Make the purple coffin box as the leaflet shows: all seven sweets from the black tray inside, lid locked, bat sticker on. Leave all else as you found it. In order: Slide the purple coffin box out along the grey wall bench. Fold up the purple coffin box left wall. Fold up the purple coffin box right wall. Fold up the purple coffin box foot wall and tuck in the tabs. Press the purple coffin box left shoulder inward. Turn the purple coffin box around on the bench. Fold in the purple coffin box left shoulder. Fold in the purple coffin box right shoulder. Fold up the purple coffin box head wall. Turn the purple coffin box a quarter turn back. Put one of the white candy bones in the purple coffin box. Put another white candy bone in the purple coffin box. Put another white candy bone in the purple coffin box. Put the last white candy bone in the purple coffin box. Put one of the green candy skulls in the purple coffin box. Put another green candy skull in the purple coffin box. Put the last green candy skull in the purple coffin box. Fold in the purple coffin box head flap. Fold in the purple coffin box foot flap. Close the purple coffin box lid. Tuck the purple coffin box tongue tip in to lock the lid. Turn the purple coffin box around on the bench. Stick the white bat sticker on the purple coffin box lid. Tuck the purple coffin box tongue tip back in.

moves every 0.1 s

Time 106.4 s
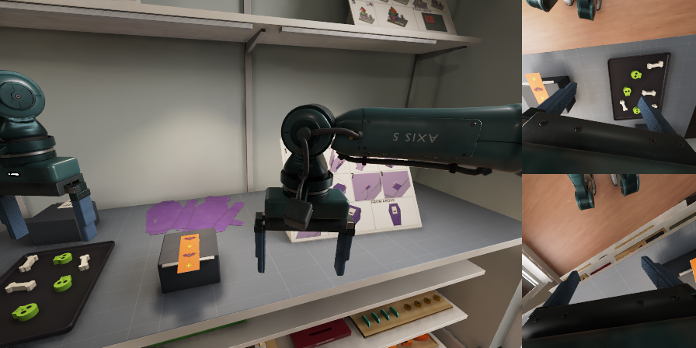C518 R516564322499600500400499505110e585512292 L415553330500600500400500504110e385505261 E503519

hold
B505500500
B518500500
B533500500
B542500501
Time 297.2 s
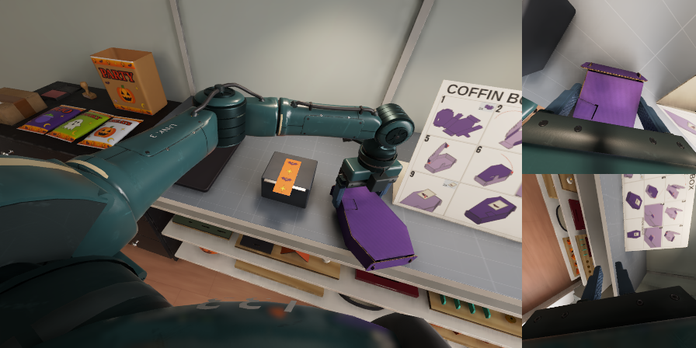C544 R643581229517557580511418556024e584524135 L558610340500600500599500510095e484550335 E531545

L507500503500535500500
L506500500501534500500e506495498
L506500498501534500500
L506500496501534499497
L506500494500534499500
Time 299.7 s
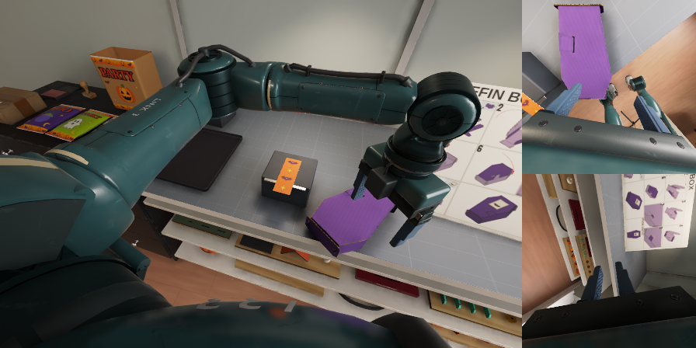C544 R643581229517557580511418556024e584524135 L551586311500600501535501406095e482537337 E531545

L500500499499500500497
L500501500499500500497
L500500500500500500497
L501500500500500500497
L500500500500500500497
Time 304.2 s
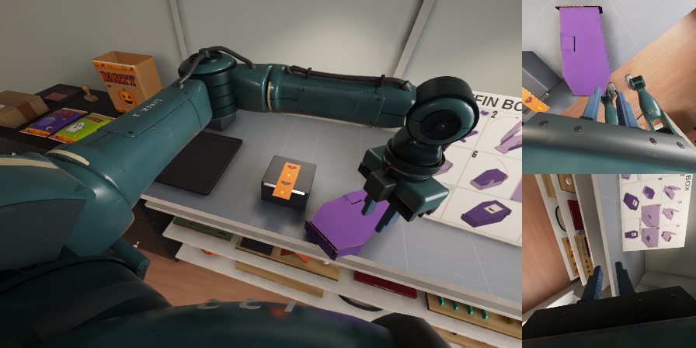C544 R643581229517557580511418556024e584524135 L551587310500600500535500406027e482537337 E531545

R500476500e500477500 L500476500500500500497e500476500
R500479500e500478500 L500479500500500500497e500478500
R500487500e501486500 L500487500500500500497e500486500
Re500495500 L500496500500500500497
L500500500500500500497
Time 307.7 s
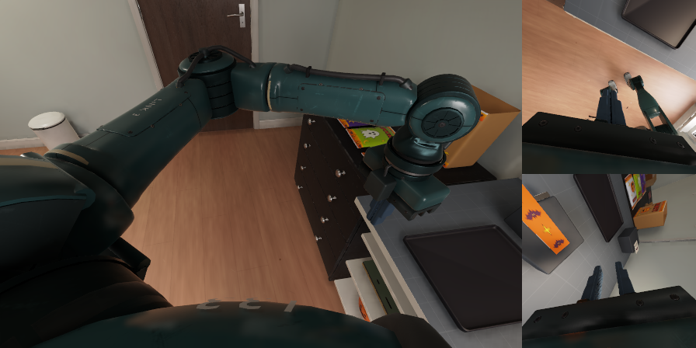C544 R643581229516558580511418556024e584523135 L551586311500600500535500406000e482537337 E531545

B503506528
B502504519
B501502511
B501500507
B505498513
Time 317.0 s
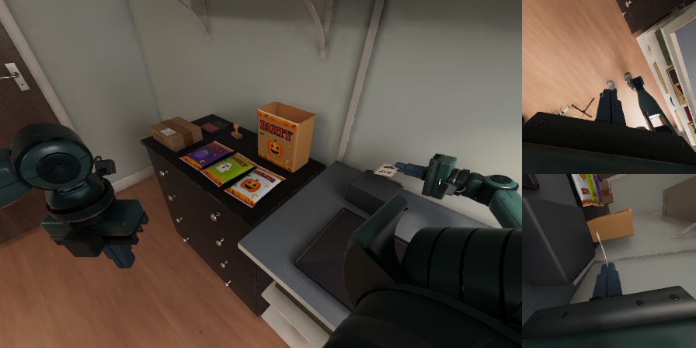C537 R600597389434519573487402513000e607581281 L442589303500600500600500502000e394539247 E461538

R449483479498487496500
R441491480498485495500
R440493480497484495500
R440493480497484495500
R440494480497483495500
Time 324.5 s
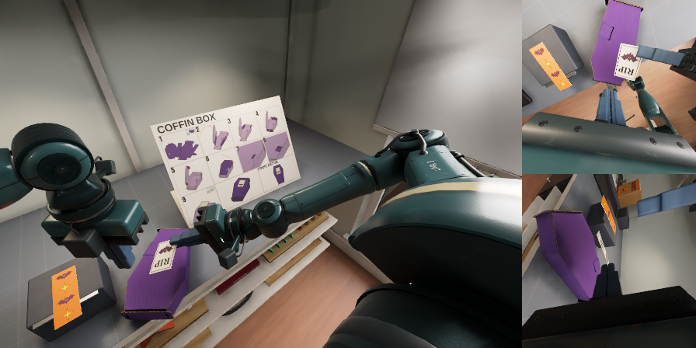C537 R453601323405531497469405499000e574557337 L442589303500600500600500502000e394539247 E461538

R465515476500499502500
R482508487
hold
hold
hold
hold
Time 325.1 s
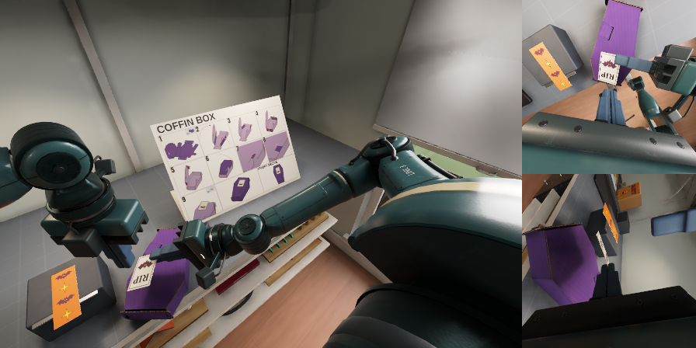C537 R444605317404529496471404499000e563562340 L442589303500600500600500502000e394539247 E461538

R502507501500502500500
R504515501500503500500
R505519500500504500500
R505517500500503500500
R503511500500502500500
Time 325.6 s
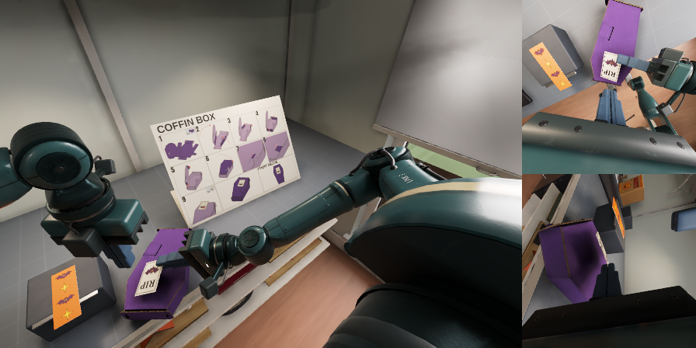C537 R445611317404529501471404500000e564568338 L442589303500600500600500502000e394539246 E461538

hold
hold
hold
L498516502
L497533504
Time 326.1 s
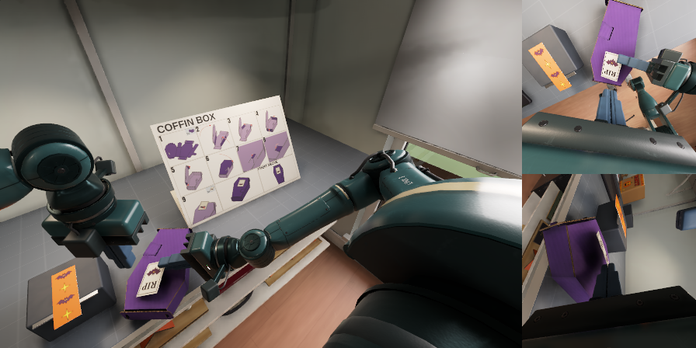C537 R446612317404529502471404501000e564568338 L441591304500600500600500502000e394541247 E461538

L496541504500499500500
L497539504
R500503500 L499539502
R499506500 L500537501500499499500
R499508500 L500523501
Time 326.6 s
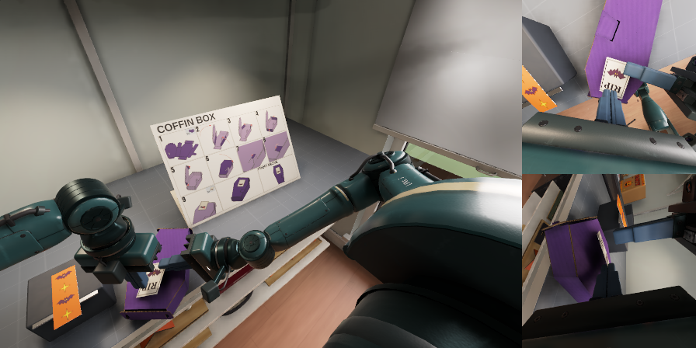C537 R446614317404529502471404501000e564569338 L440613305500600500600500503000e395552246 E461538

R499507500500500500512 L499509500
R500503501 L500509500e500502499
R500499501 L500515500e501504500
L500514501
L500509501
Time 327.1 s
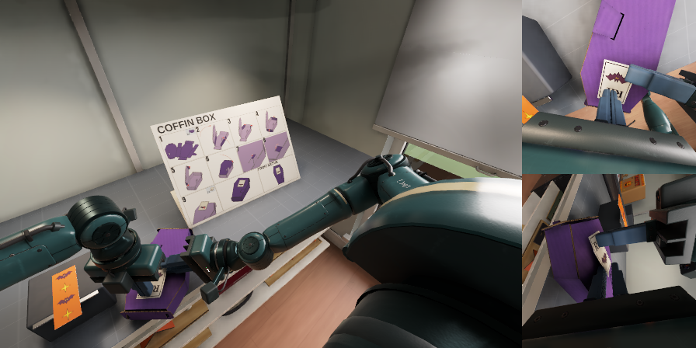C537 R445615317404529502471404501011e564571337 L440620305500600500600500503000e395555246 E461538

R501502500 L500506500
L500506500
hold
L500506500
hold
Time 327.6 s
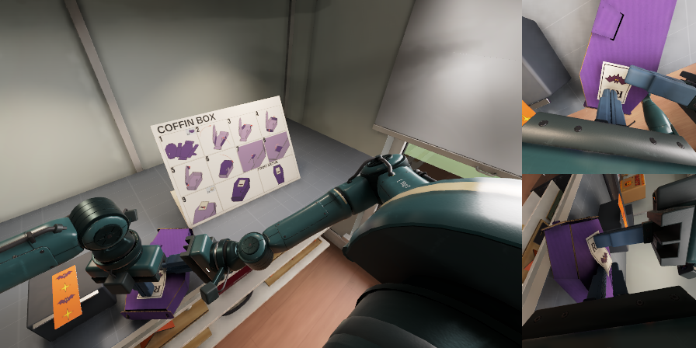C537 R445615318404529502471404501012e564571337 L440620306500600500600500503000e395555247 E461538

hold
hold
R503502503
R506501506500500499500
R507501509
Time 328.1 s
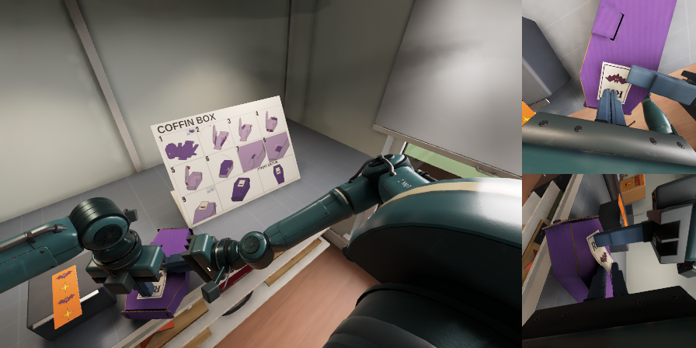C537 R446615318404529502471404501012e565570337 L440620306500600500600500503000e395555247 E461538

R506501510
R505500509
R507500508
R515497507
R524493506500500500538
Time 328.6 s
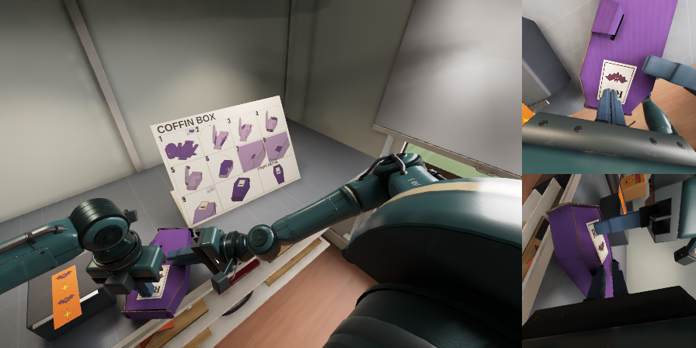C537 R451614322404529502471404501012e571569336 L440621306500600500600500503000e395556246 E461538

R527488505
R525484504
R522481504
R521479503
R520478503
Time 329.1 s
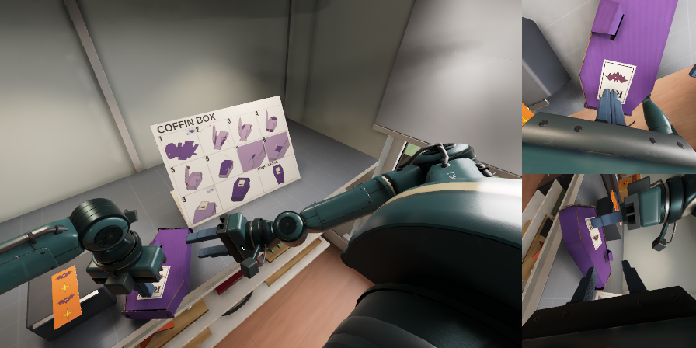C537 R464605325404529502471404500050e585560331 L440621306500600500600500503000e395556247 E461538

R518479502
R511487501
R504496501
hold
hold
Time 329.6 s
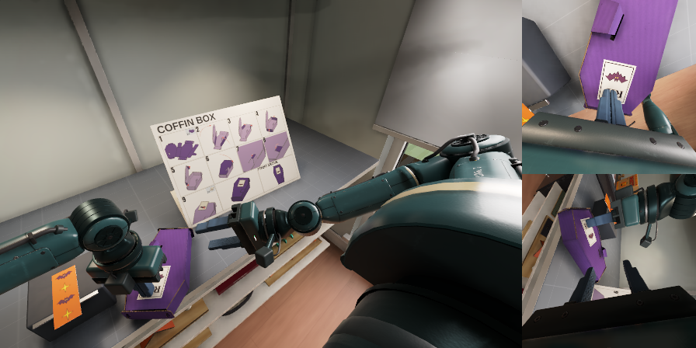C537 R469600325404529502471404500050e591555328 L440621306500600500600500503000e395556247 E461538

hold
hold
hold
R490505495500501500493 L500501499
R481510491 L500499499
R478512489500500500493 L500497499
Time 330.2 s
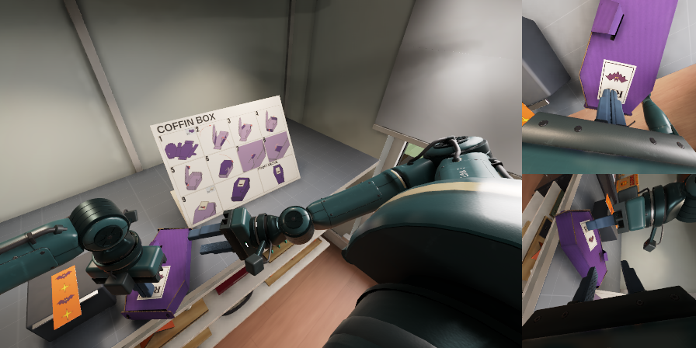C537 R464602323404529503471404500043e587557330 L440620305500600500600500503000e395555246 E461538

R479512489500500500493 L500495499
R479512490
R479512491500500500493
R478513492
R478514494500500500493
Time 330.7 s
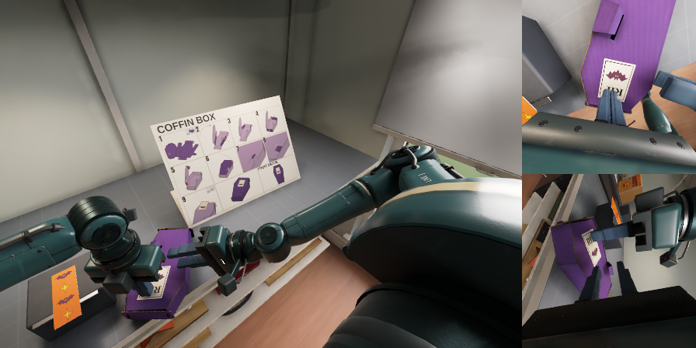C537 R452609318404529503471404500025e573565336 L440619305500600500600500503000e395555246 E461538

R478515497
R480514499500500500493
R487508501
R496502501500500499494
R500500500
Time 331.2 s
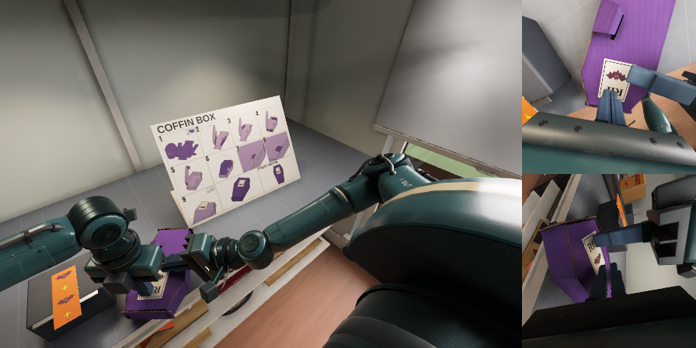C537 R445613317404529503471404501008e564570337 L440619305500600500600500503000e395555246 E461538

R501500500500500500497
hold
hold
R500503500 L499498505
R500506500 L498497510
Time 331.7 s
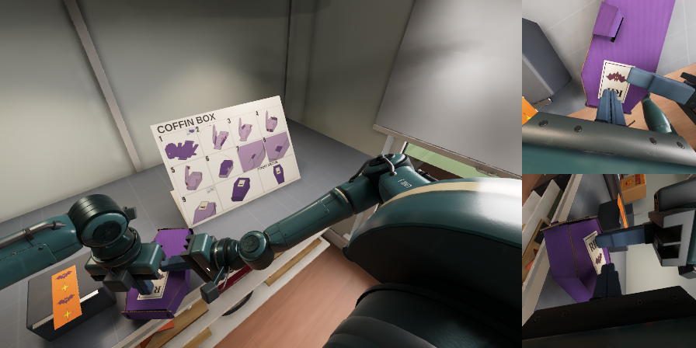C537 R446614317404529502471404501000e565570337 L440619307500600500600500503000e395555247 E461538

R500507500 L498498513
R500507500 L498500512
R500505500 L499502508
L500505504
L500507501
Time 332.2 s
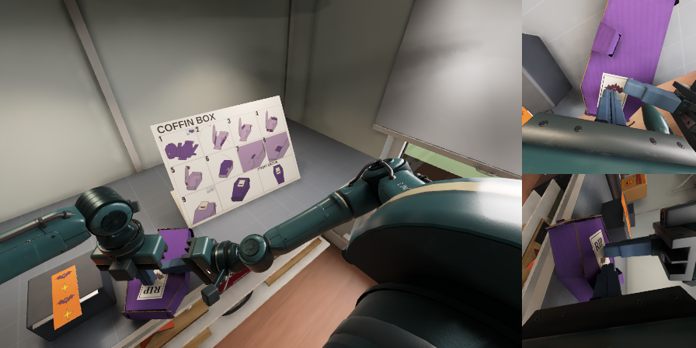C537 R445616318404529503471404501000e565572336 L439620311500600500600500503000e398555249 E461538

L500506500
L500503500
hold
L500497501
L499492503
L499493511
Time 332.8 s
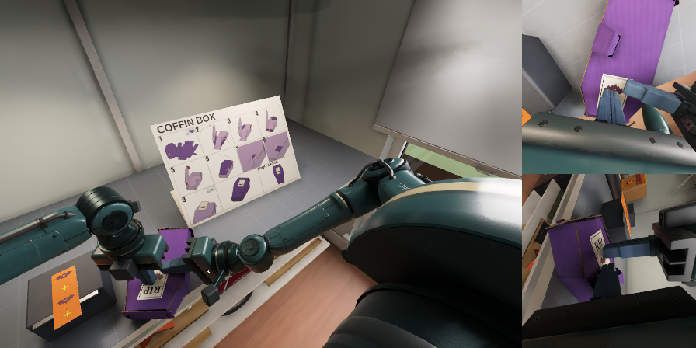C537 R445616318404529503471404501000e565572336 L439619311500600500600500503000e398555250 E461538

L500498516
L500503513
L500505505
L499506501
L500506500
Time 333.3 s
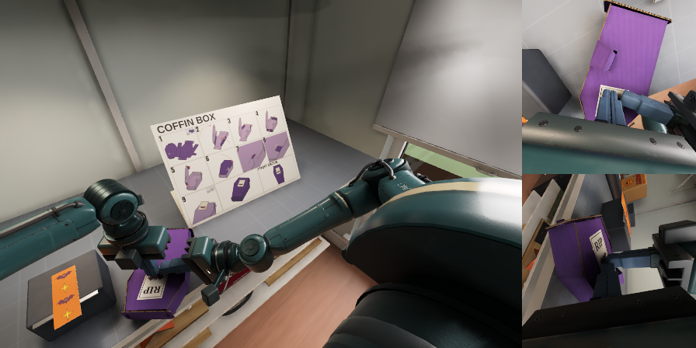C537 R445616318404529503471404501000e565572336 L439620316500600500600500503000e401556252 E461538

hold
L500501500
L499492501
L499483503500501501500
L498479506500503501500
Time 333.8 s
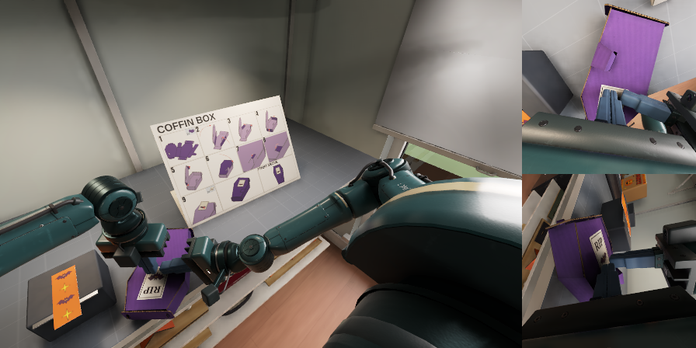C537 R445616318404529503471404501000e565572336 L438617317500600500600500503000e401554253 E461538

L498481510500505500522
L496488516500507500500
L496496521500508500500
L496501523500508500500
L496502522501507501500
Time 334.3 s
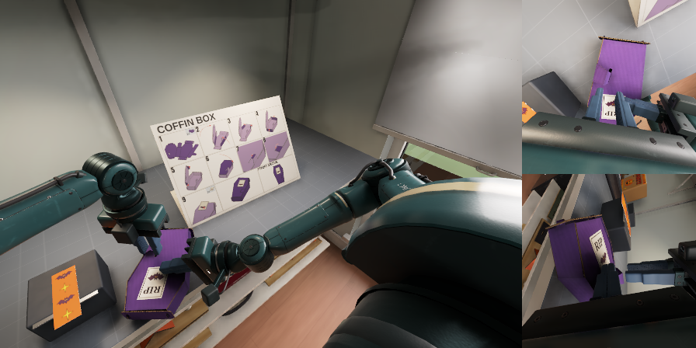C537 R445616318404529503471404501000e565572336 L437612324500600500600500492022e406552258 E461538

L498501514501505501500
hold
L500500501500500500500
hold
L500500500
hold
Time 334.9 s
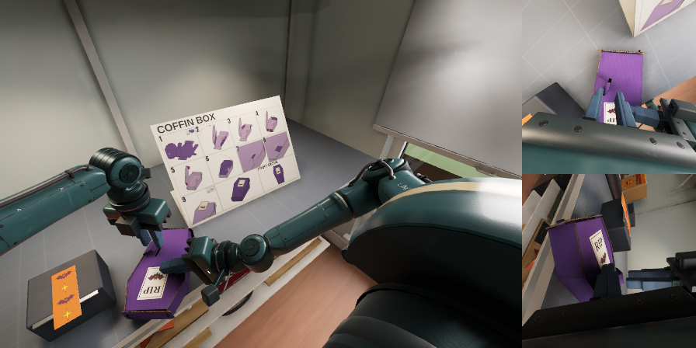C537 R445616318404529503471404501000e565572336 L436612329500600500599500486022e409552260 E461538

hold
hold
hold
L499500500
L499500501
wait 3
L501506501
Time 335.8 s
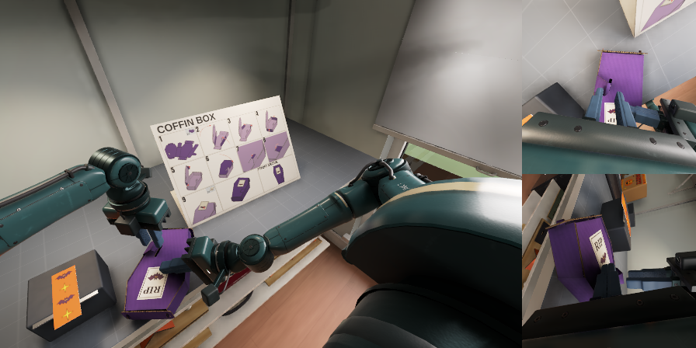C537 R445616318404529503471404501000e565572336 L436612329500600500599500486022e409551260 E461538

L501511502e504502503
L502511502
L503507501
L503506500
L503506499
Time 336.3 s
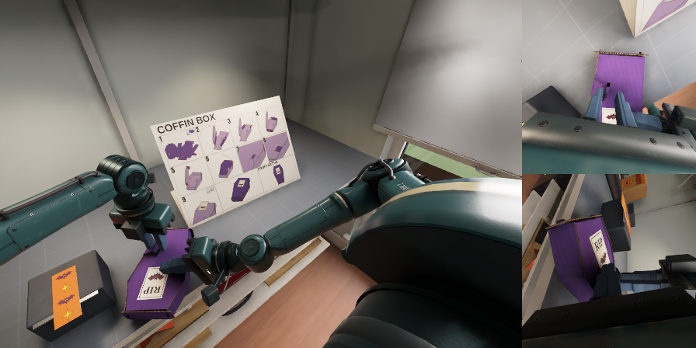C537 R445616318404529503471404501000e565572336 L437617330499600500599501486022e411553261 E461538

L502507499
L502507500
L501507500
L500506500
L499504500
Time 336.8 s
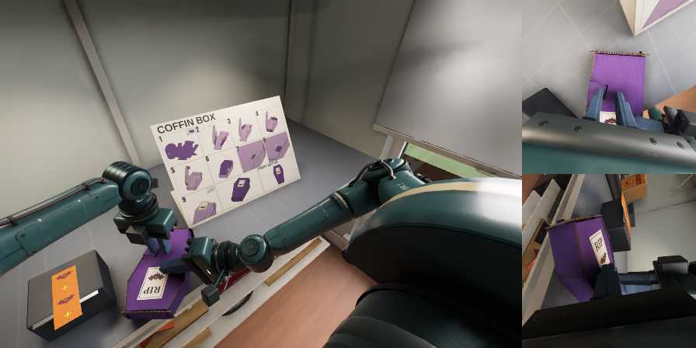C537 R445616318404529503471404501000e565572336 L438620330499600500599501486022e411555261 E461538

hold
hold
L499497500
R500500500 L499489500500499499528
R502491500 L499477500
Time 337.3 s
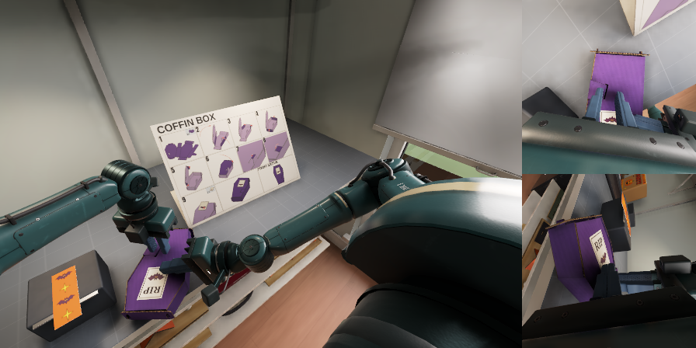C537 R445616317404529503471404501000e565572336 L438618329500600500599500487026e411554260 E461538

R504482500 L500468500500500500500
R511480501 L500463500
R517485501500500500540 L500466500
R521488501500500500540 L500479500
R522489501500500500540 L500493500
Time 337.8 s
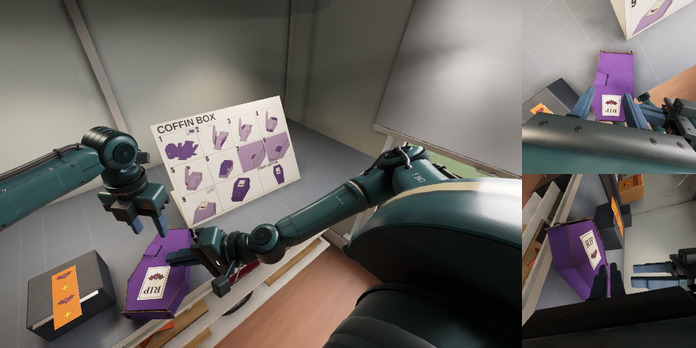C537 R452608318404529503471404501011e572565336 L438602329500600500599500487050e409546260 E461538

R522490501500500500539
R520491500
R513495500 L500500500
hold
R500500500
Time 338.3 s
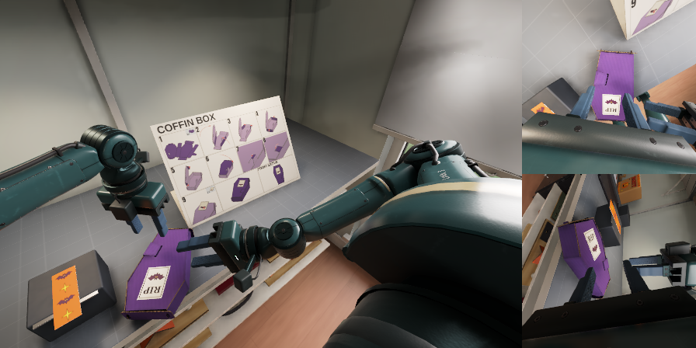C537 R461605318404529503471404501050e581561333 L438602329500600500599500487050e409546260 E461538

hold
R501498500
R510492501
R520486501
R524482501
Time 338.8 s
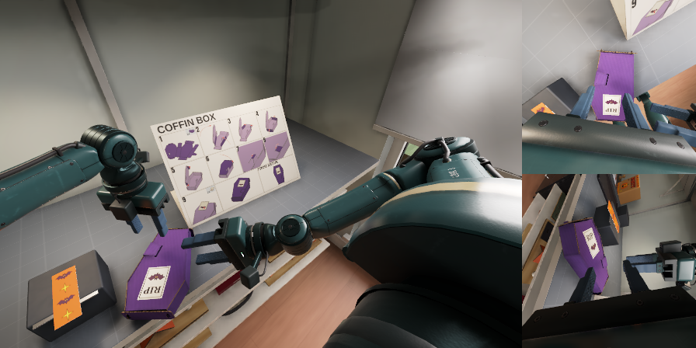C537 R465602318404530503470404500050e585557331 L438602329500600500599500487050e409546260 E461538

R522482501
R513489501
hold
R500500500
hold
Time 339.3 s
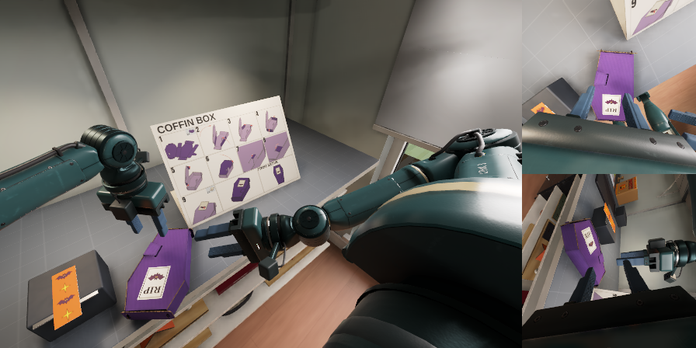C537 R471597318404529503471404500050e592552327 L438602329500600500599500487050e409546260 E461538

hold
hold
hold
hold
hold
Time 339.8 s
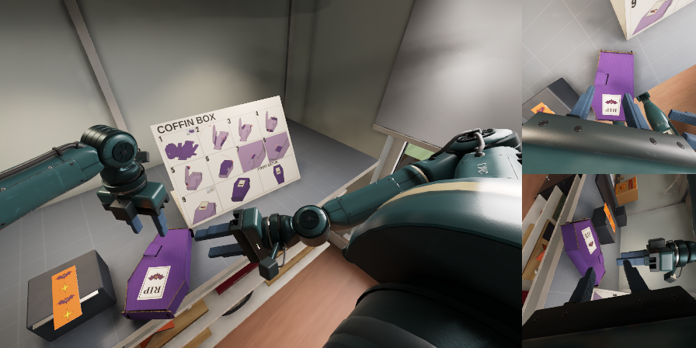C537 R471597318404529503471404500050e592552327 L438602329500600500599500487050e409546260 E461538

hold
hold
hold
hold
hold
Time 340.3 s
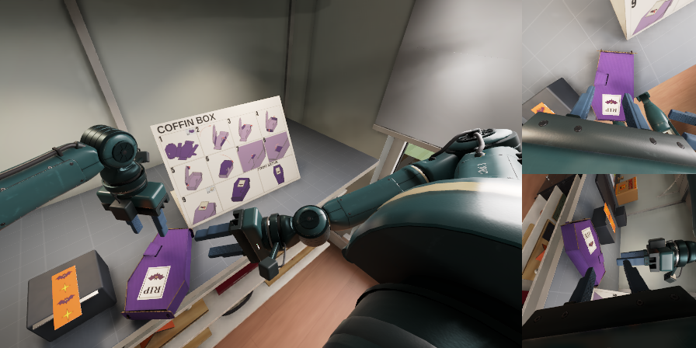C537 R471597318404529503471404500050e592552327 L438602329500600500599500487050e409546260 E461538

done
